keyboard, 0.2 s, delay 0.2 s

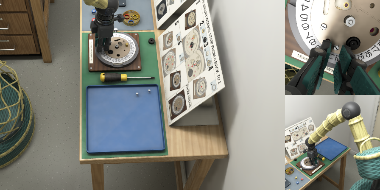R -69 1337 1055, -8 100 -2, 26 0 -96, 17. Camera 1396, 6 85 53, 100 -7 0

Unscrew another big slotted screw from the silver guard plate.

> d2 f2 w6 e21
